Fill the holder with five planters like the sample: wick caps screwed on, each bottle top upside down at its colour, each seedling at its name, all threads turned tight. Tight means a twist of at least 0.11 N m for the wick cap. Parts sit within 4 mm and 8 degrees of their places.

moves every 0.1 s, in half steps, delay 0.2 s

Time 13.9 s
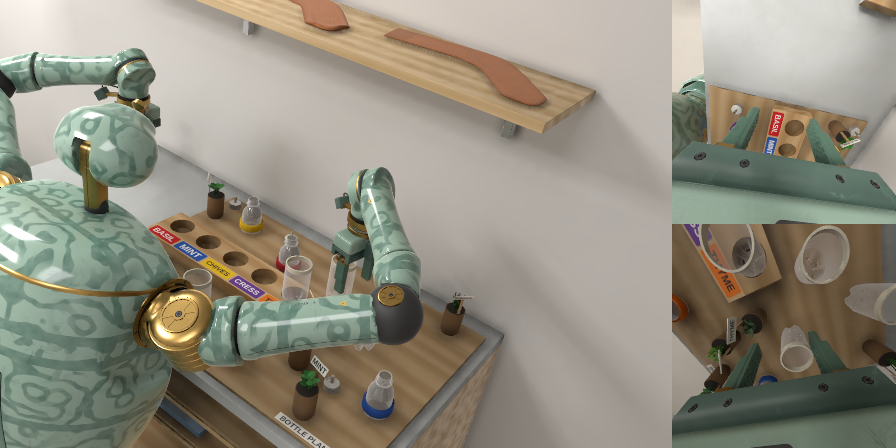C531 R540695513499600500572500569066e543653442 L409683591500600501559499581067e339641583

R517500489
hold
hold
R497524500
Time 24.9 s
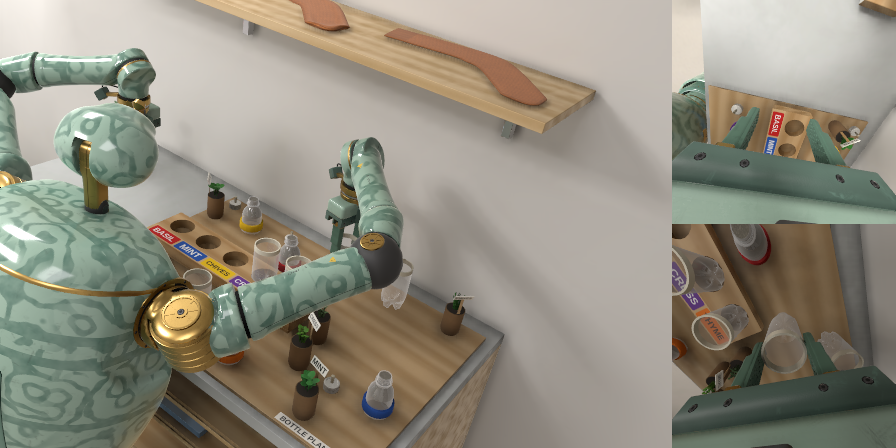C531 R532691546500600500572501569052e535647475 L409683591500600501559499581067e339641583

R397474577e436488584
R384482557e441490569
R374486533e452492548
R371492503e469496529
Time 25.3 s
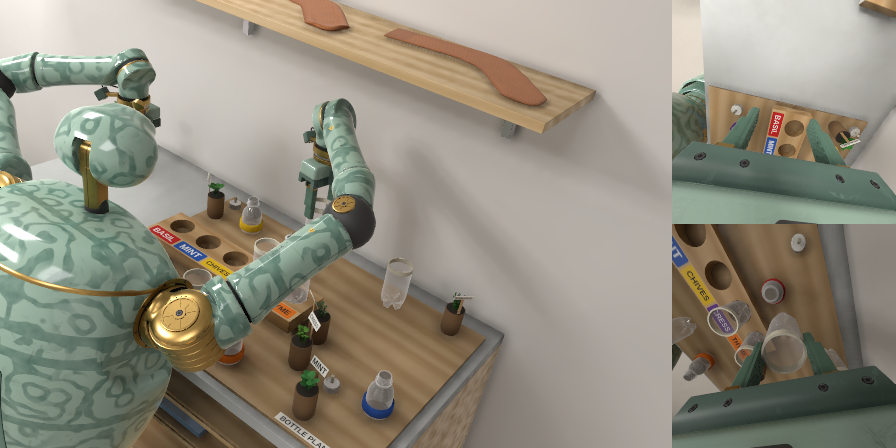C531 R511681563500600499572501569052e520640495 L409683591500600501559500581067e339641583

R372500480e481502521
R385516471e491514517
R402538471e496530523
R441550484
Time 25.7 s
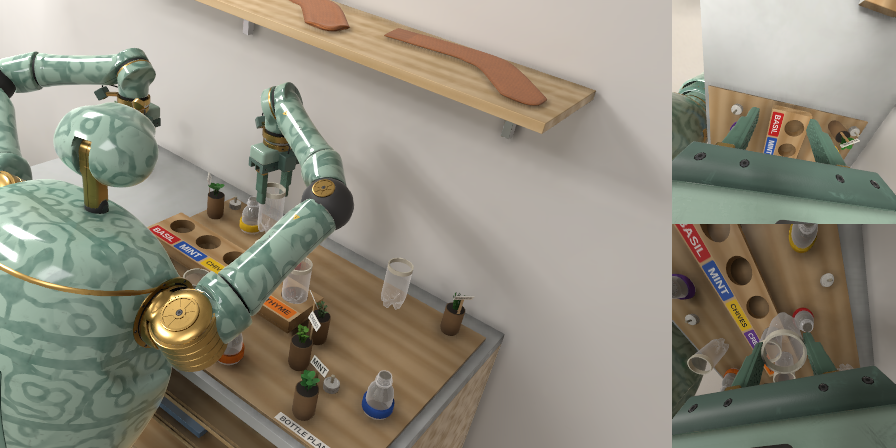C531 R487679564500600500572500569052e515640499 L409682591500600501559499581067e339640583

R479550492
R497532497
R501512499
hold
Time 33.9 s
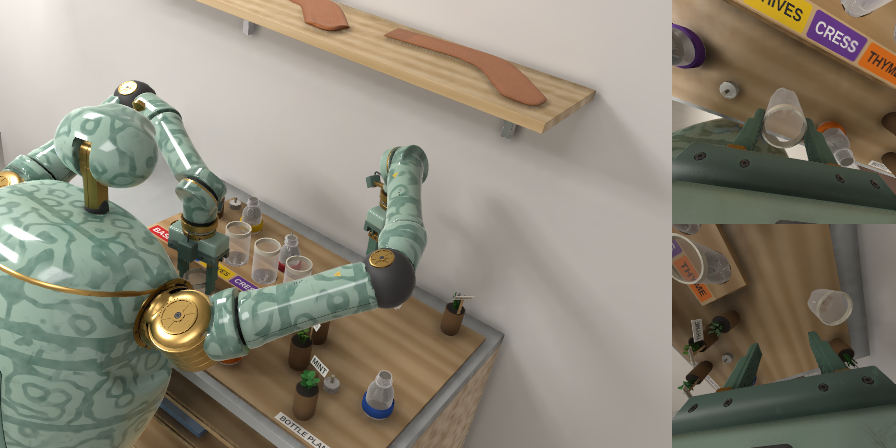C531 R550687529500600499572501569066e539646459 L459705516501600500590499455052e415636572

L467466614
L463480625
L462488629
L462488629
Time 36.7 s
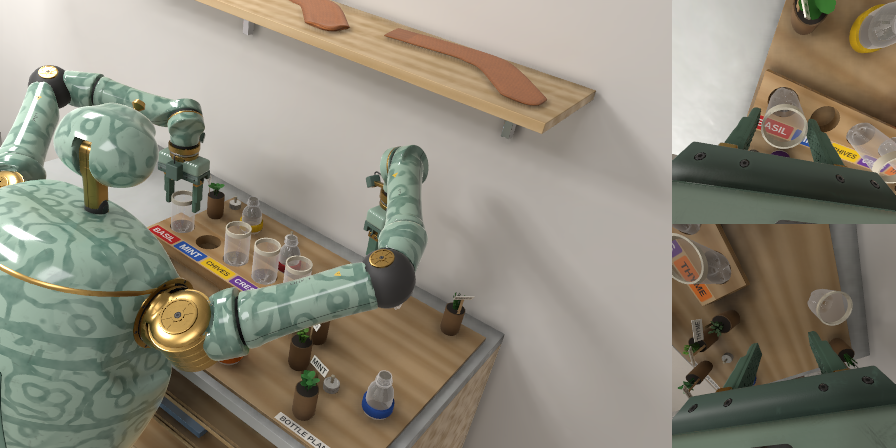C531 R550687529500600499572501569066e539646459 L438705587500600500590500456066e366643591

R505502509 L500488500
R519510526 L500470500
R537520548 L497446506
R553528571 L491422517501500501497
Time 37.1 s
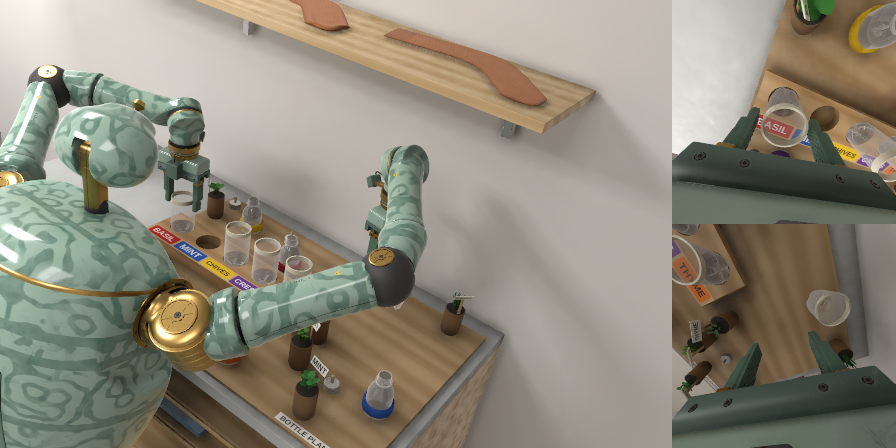C531 R551688530500600499572501569066e539646459 L438703587500600500590500456066e366643591

R554530573 L479426542
R542524559 L464456575500500500497
R527514538 L451484600
L446494609500500500497
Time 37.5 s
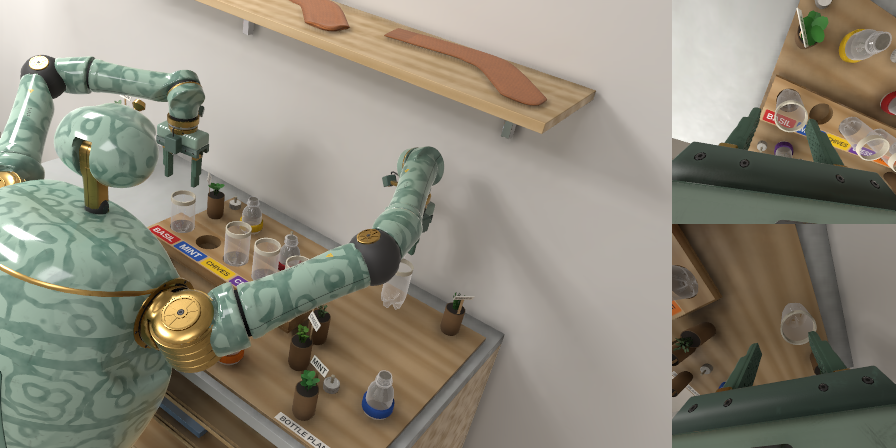C531 R562694543499600499572501569066e535648476 L435689593500600501590501456060e364637588

L448496606
R501498499 L451496600501500501497
L459498585
L470500561501500501497
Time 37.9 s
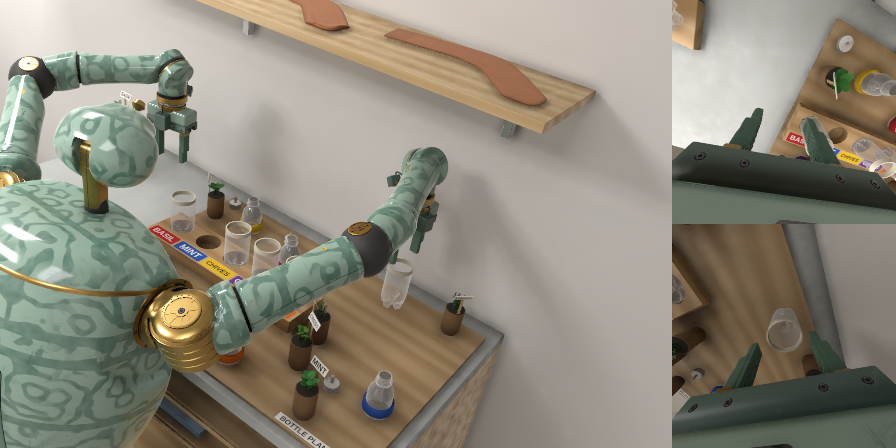C531 R564695547500600499572500569066e533650483 L422688618500600500590500455054e357639588

L482498536
L492498515501500501497
hold
L500500497501500501497
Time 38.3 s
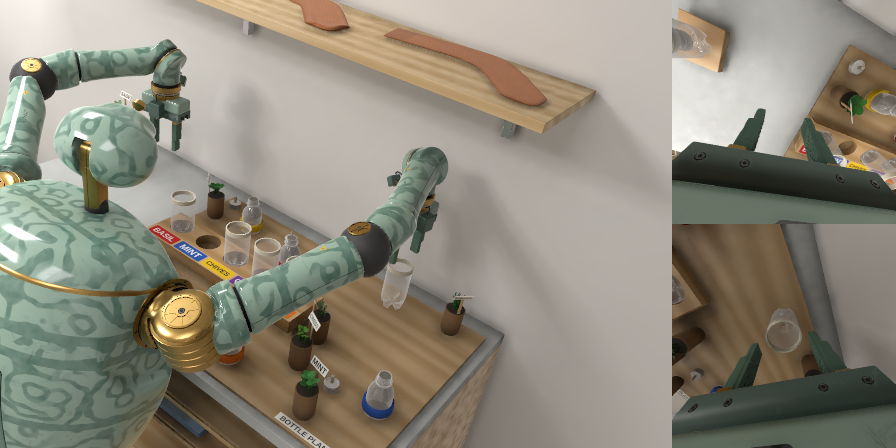C531 R564695547500600499572500569066e532650483 L418687627499600500590501455048e358639588

L500500497
L499498499501500499500
hold
hold
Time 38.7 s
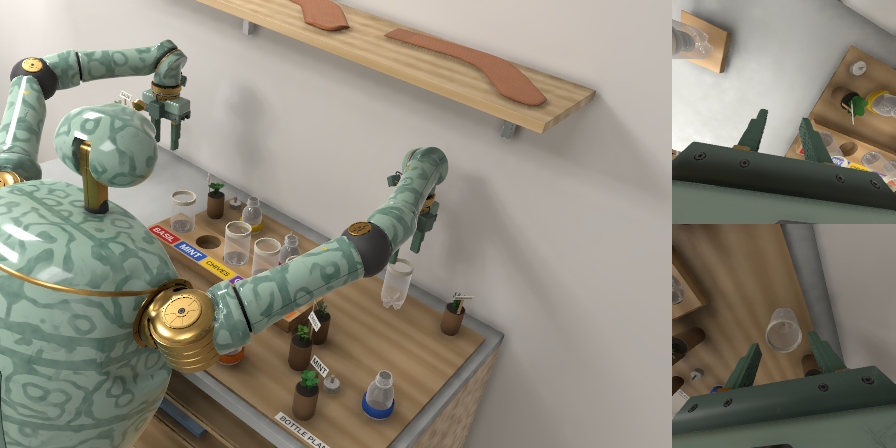C531 R564695547500600499572500569066e532650483 L418688627499600501590501455045e358639588

R499524499
R497548497 L501500499500500500497
R499558499 L501500499
R500548500
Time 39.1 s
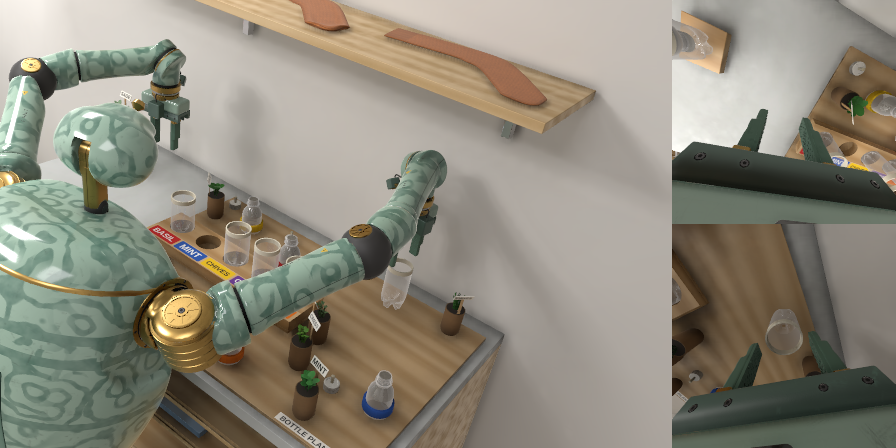C531 R564698547500600499572500569066e533651483 L418688627499600501590501456045e358639588

R499528499
hold
hold
R500498500501500501497
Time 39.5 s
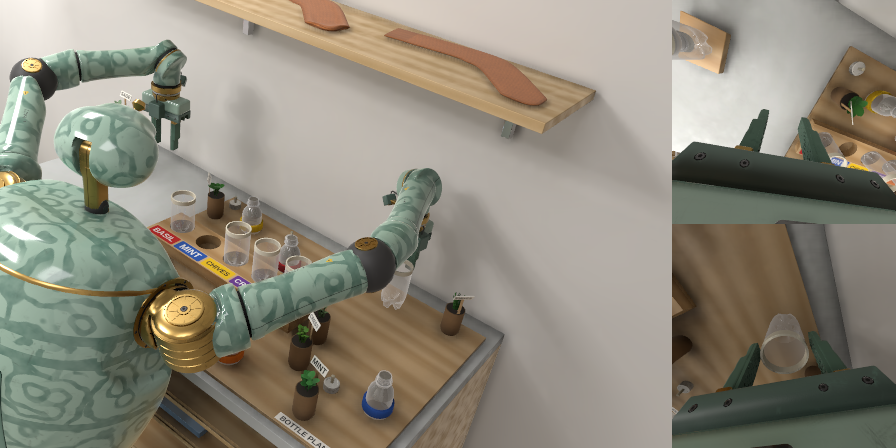C531 R564707547500600499572501569066e535656481 L418688627499600501590501455042e358639588

R500498500501500501496
hold
R499498499500500500497
hold
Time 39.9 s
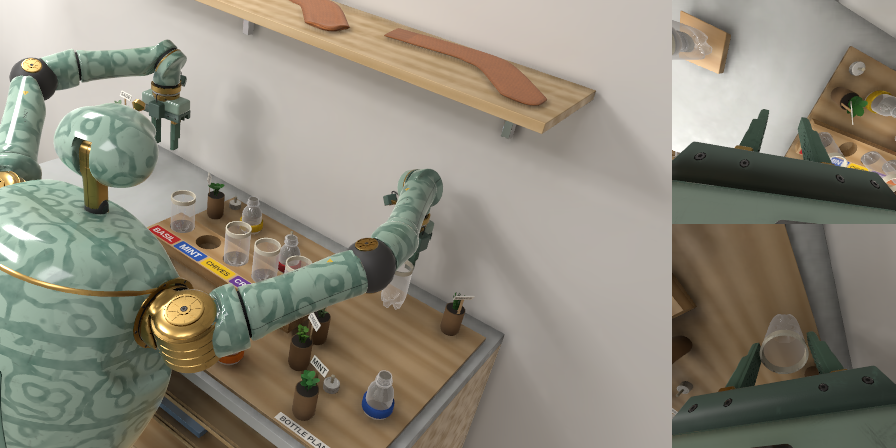C531 R564707547499600500572501569062e536656481 L418688627499600501590501455042e358639588

R499500499499500499497
hold
R499498499500500500497
hold
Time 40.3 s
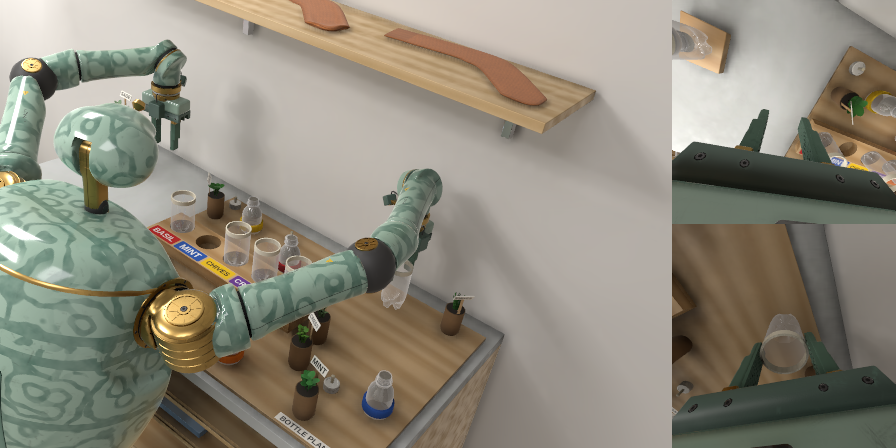C531 R564707547500600499572501569056e536656481 L418688627499600501590501455042e358639588

hold
hold
R500498500501500499497
hold
R500498497500500500500
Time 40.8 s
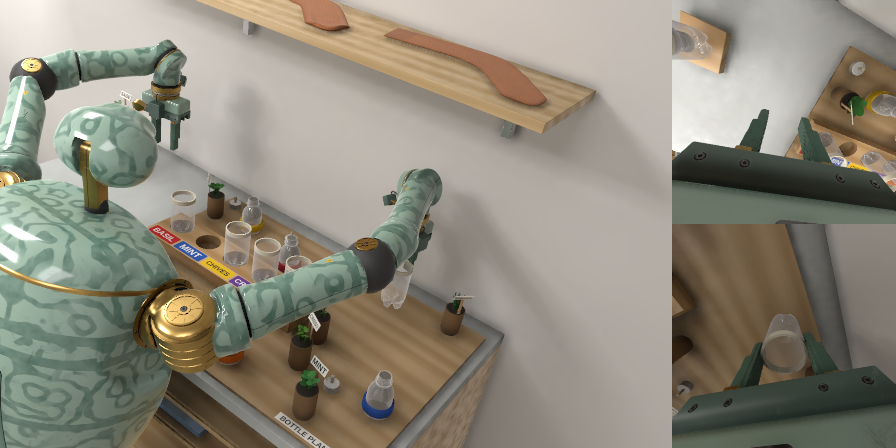C531 R564707547500600499572501569054e536656481 L418688627499600501590501455042e358639588

hold
R499500499
R497496500
R499478499
R497454500
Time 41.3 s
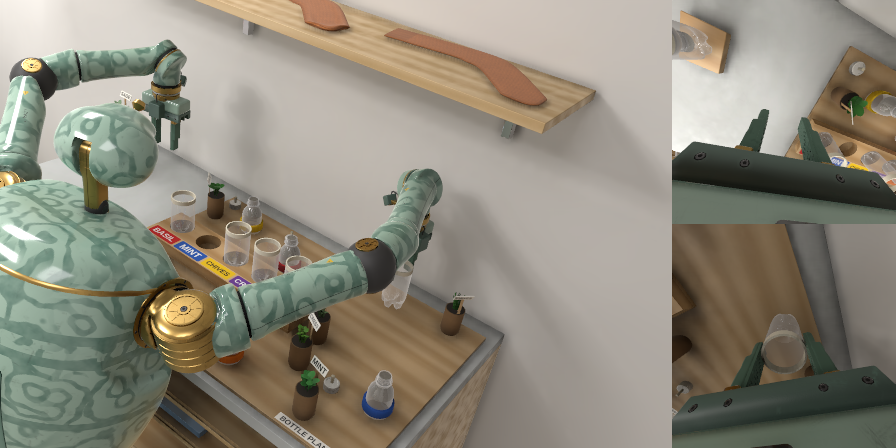C531 R564707547500600500572500569053e536656480 L418688627499600501590501455042e358639588

R481426504
R457412510e481456509
R422428519e486464502
R392456525e490476501
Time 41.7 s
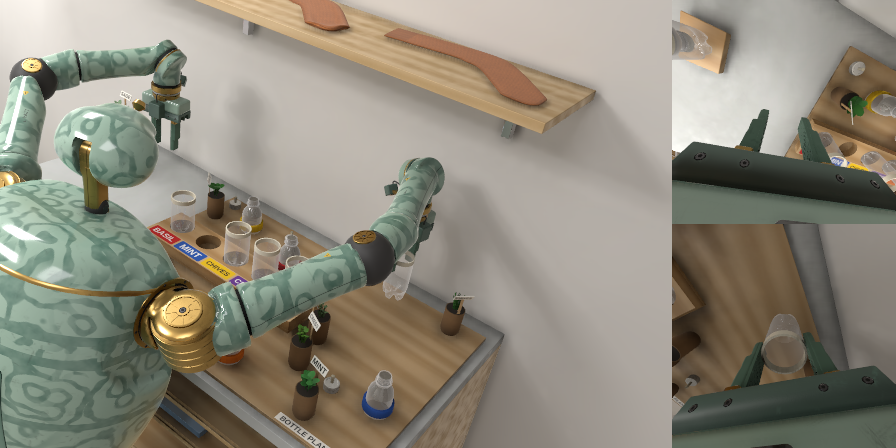C531 R563698547500600500572500569053e534652481 L418688627499600501590501455042e358639588

R380470527e490484507
R377472530 Le499494496
R376474528
R376472528
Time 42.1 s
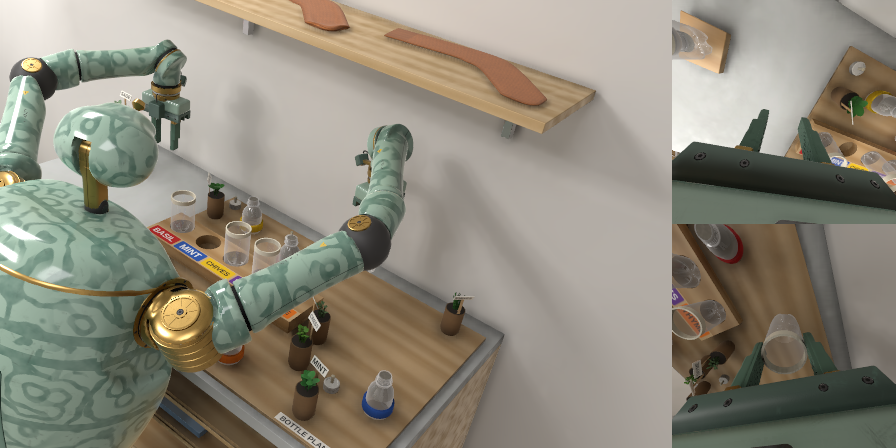C531 R542686552500600500572500569053e531645482 L418688627499600501590501455042e358639588

R373472528
R376472528
R377472530
R377472530
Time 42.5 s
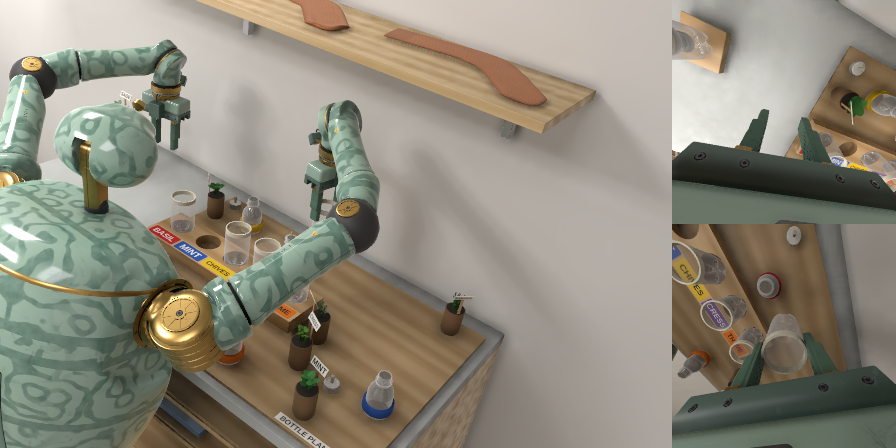C531 R513680559501600500572500569053e523640491 L418688627499600501590501455042e358638588

R376472528
R377472527
R379472529
R379476529
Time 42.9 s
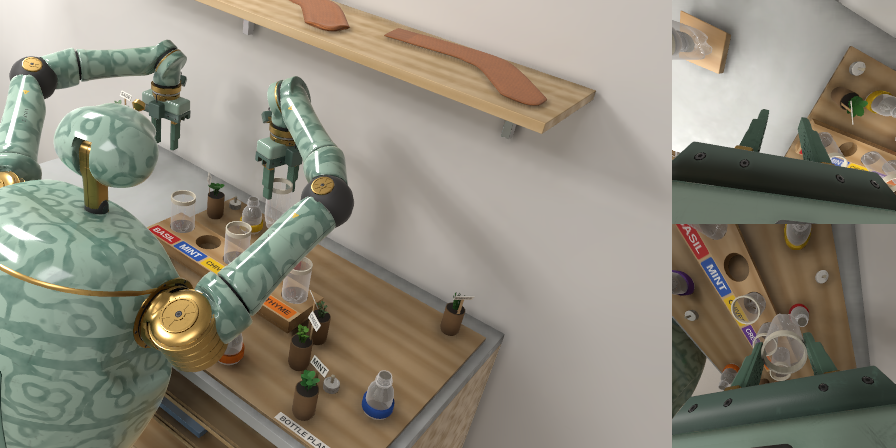C531 R490675565501600499572500569053e513637499 L418688627499600501590501455042e358638588

R383492527
R396514523
R433556516e476542533
R476592506e523566525
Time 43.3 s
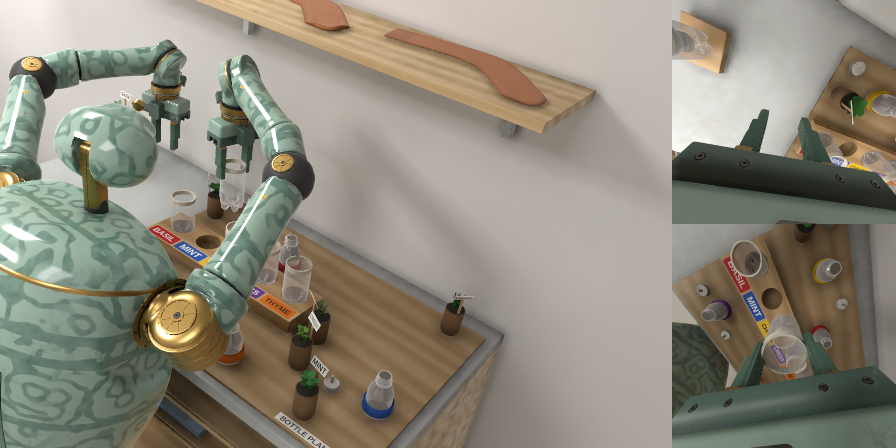C531 R461671572501600499572500569053e491635511 L418688627499600501590501455042e358638588

R499588501
R501562499
R499528499
hold
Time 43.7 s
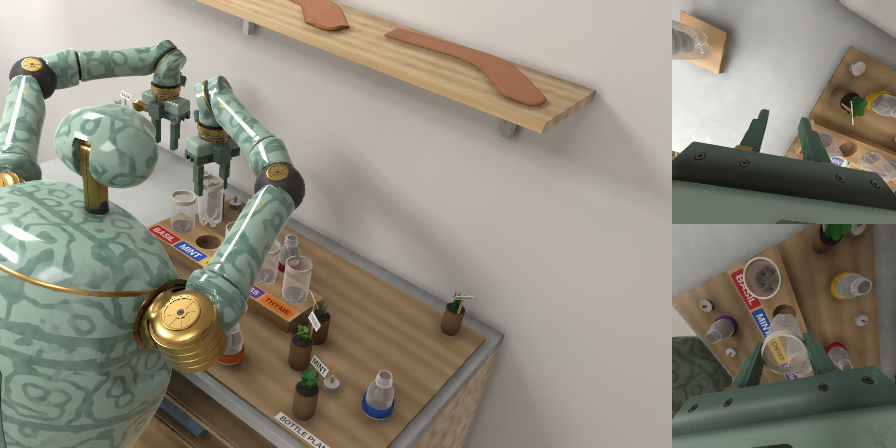C531 R456686573500600499572500569053e495645514 L418688627499600501590501455042e358639588

hold
hold
R500498497
R500502497
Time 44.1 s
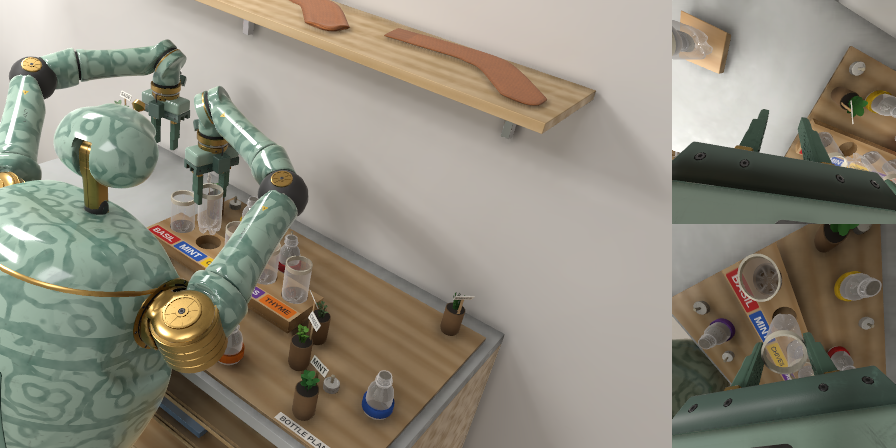C531 R456690573500600500572500569053e496647515 L418688627499600501590501455042e358638588

R499518499
R499536499
R499550499
R499554499
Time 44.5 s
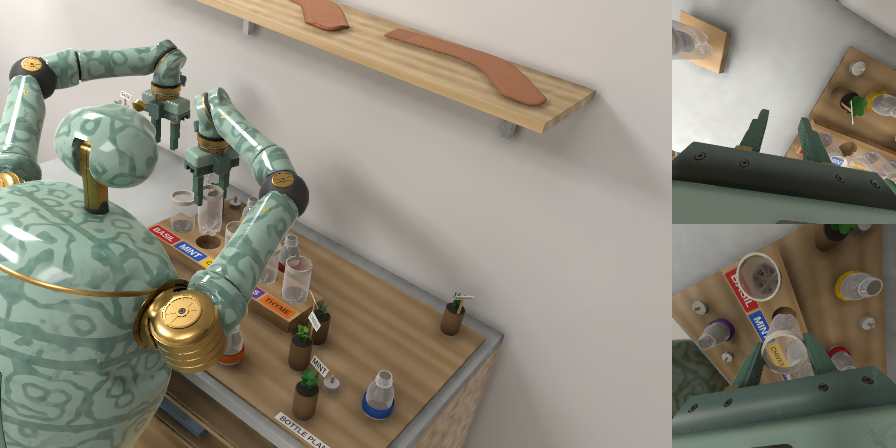C531 R456691573500600500572500569053e497648515 L418688627499600501590501455042e358638588

R500546500
R501532499
R500514497
hold
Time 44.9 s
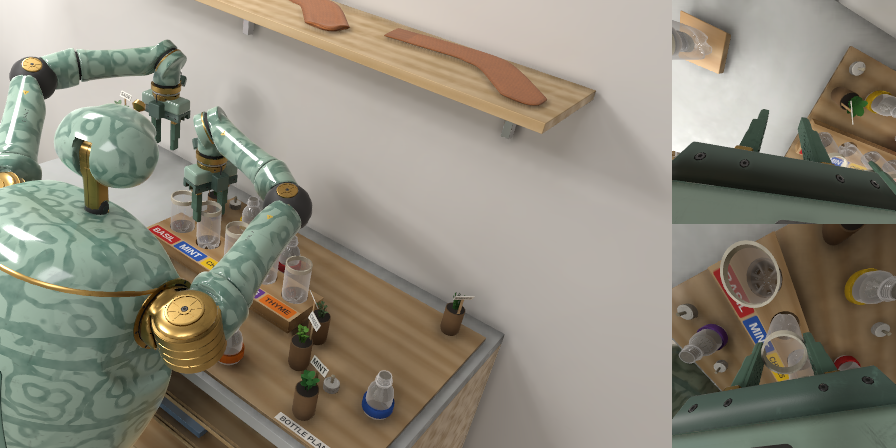C531 R455703573500600500572500569053e499656516 L418688627499600501590501455042e358638588

R499498499
hold
R500500500500500500513
hold
hold
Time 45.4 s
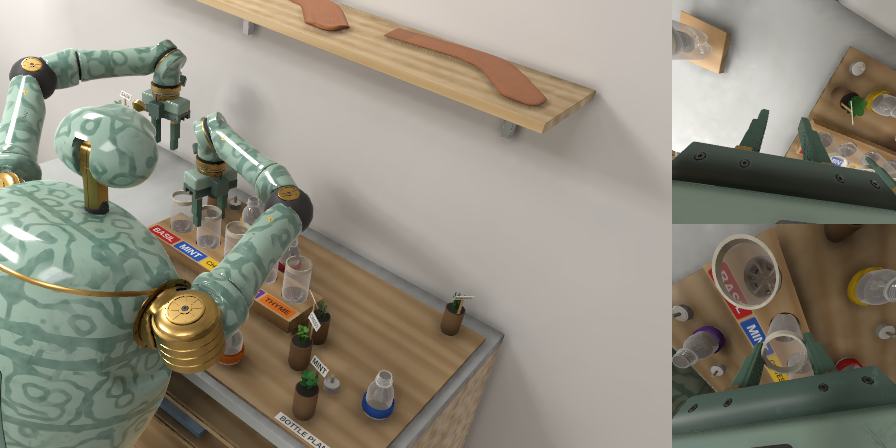C531 R455704573500600500572500569053e499656516 L418688627499600501590501455042e358638588

hold
R499494499 L501498499500496500500
R500476497 L510500499500482500500
R506454492 L523504501500466500500
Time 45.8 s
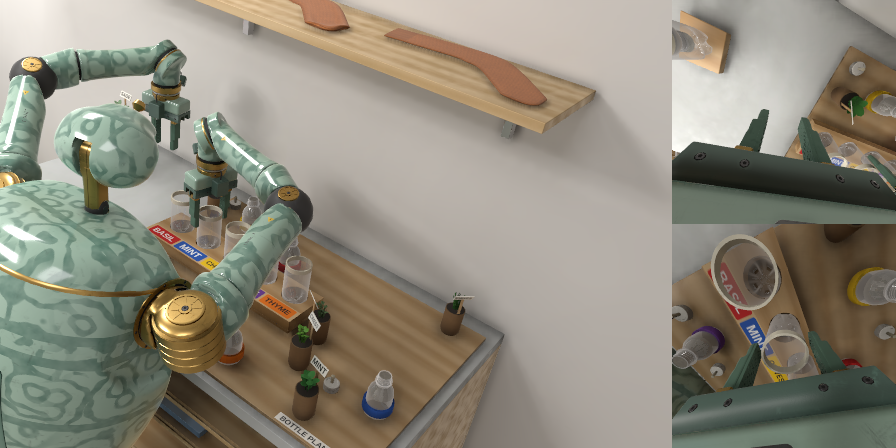C531 R455704573500600500572500569066e499656516 L418688627499600501590501455042e358638588

R535446470 L538508503500442500500
R564450443 L552510503500420500500
R589466422 L562510502500406500500
R599480413e600496420 L565510502500402500500
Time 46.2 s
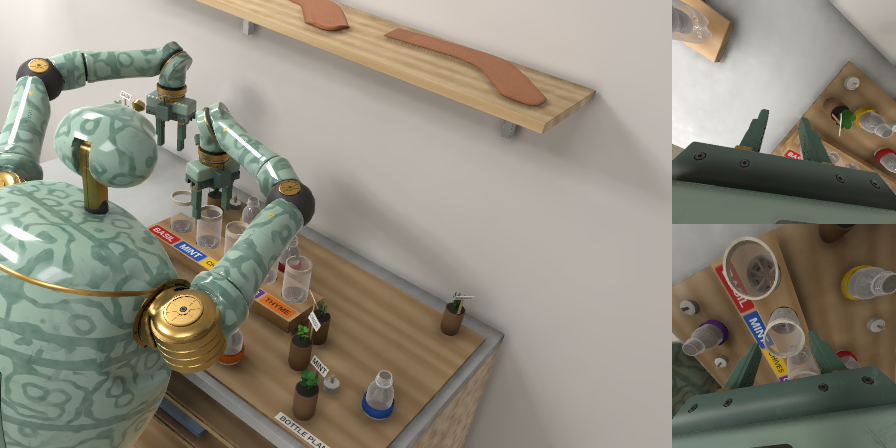C531 R460695569500600500572500569066e506649510 L424689628499600500599501487042e366639589

R601488408e596506413 L564512503501400499500
R601490408497500500503 L564512503501398499500
R599490410 L562512502500400500500
R602490410 L564512503500400500500
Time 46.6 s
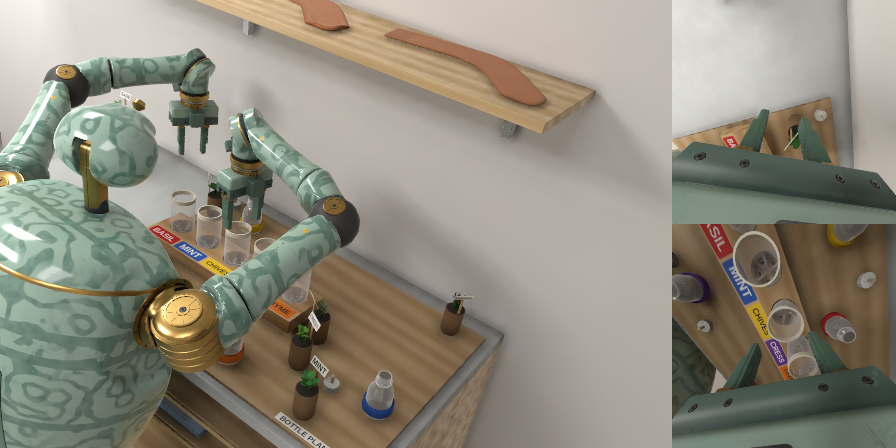C531 R478691554500600501572500569066e522649497 L436691629499600500588501548042e376641590

R602490410 L564512503500400500500
R599490410 L564512503501400499500
R596490413 L562516505501402499500
R590490418 L558526503500406500500
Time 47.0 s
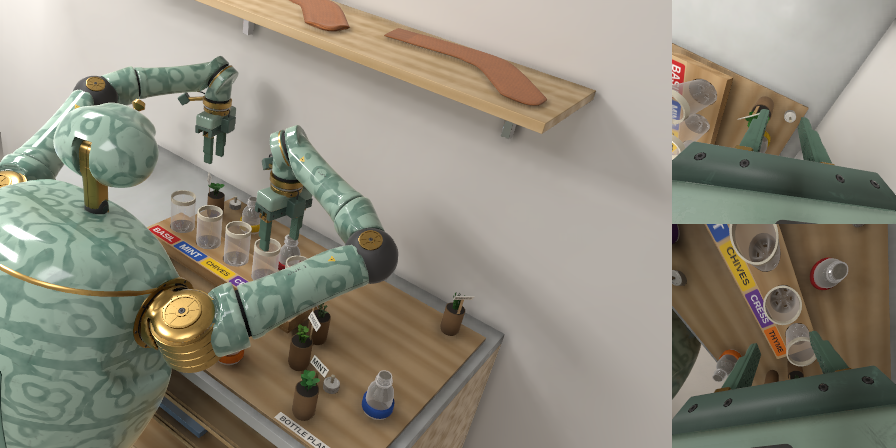C531 R499689535500600500572500569069e536649474 L450694630499600500532501595042e392645589

R573492434 L545556501500430500500
R550496454 L528580501501456499500
R523498478499500499500 L510574505501480499500
L501552501
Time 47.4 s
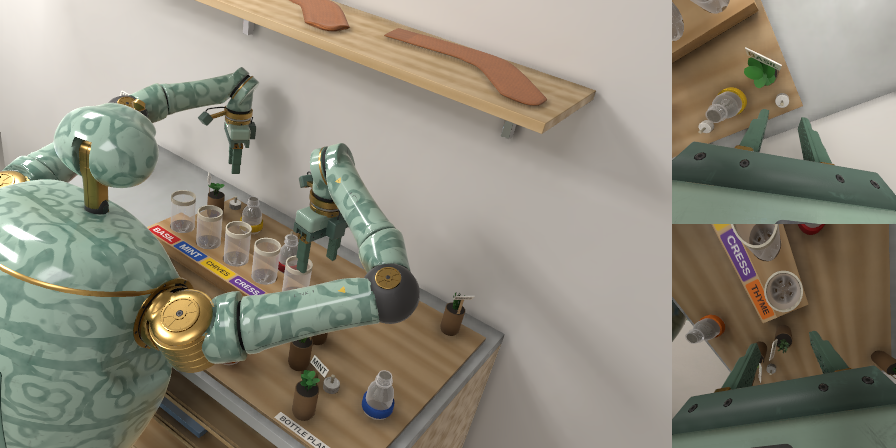C531 R518687519499600500572501569069e541650453 L462701631499600500468499595042e407653585

L500526500
L499508499500500500500
L499498499
hold
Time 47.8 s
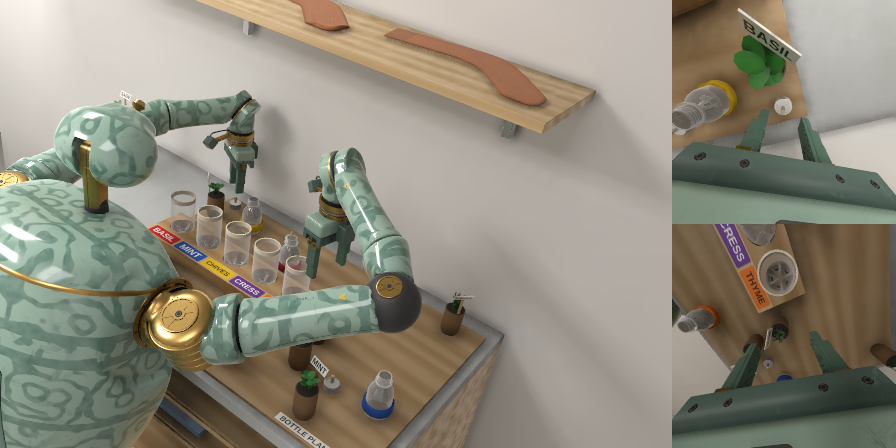C531 R521687516500600499572501569069e542650449 L463713631499600501460499592042e407659586

hold
hold
hold
L499496499
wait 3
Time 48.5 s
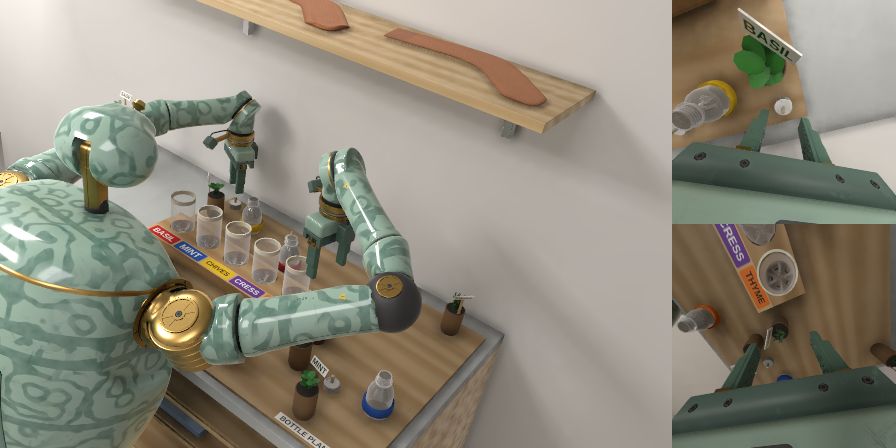C531 R521687516500600499572501569069e542650449 L463713631499600501460499592042e407659586

L501514499
L501530499
L501548499
L500556500
L499548499501500499500
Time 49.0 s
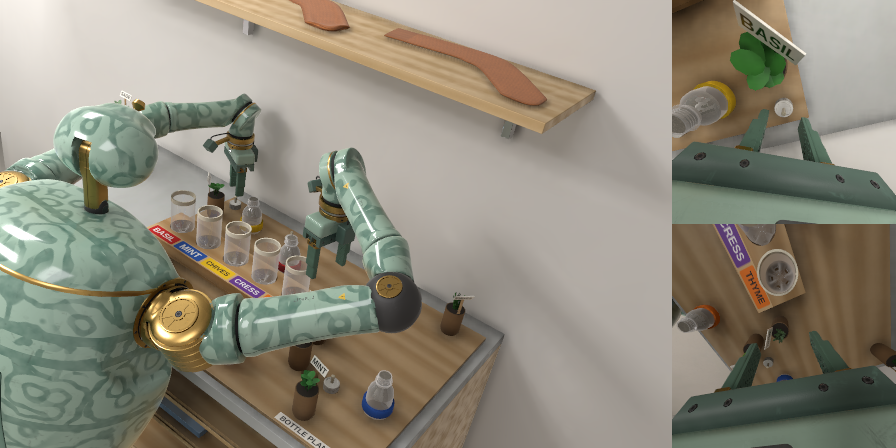C531 R521687516500600499572501569069e542650449 L464717631499600501460499592042e407662587

R500498497 L499534499
L497516500
hold
hold
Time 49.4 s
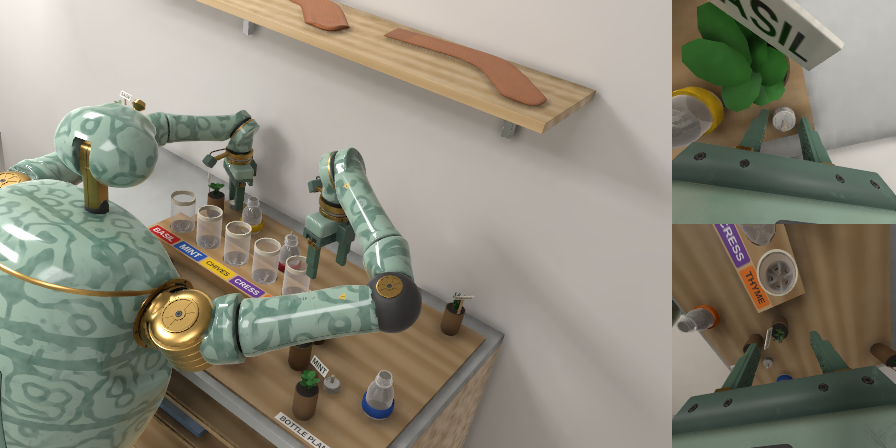C531 R521687516500600499572501569069e542650449 L464726631499600501460499592042e406665588

L501498499500500500494
hold
L499498499500500500494
hold
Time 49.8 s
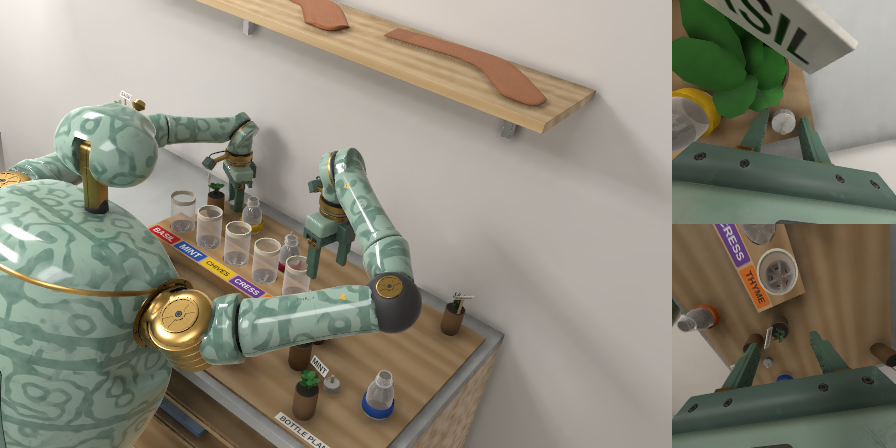C531 R521687516500600499572501569069e542650449 L464727631499600501460499592036e406666588

L499498499500500500494
hold
hold
hold
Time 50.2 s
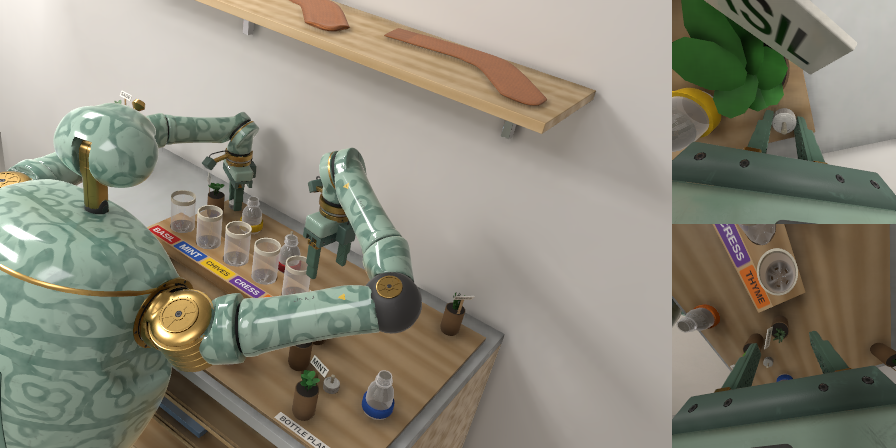C531 R521687516500600499572501569069e542650449 L463727631499600501460499592030e406666588

L499478501
L500454500
L500422497
L503402489
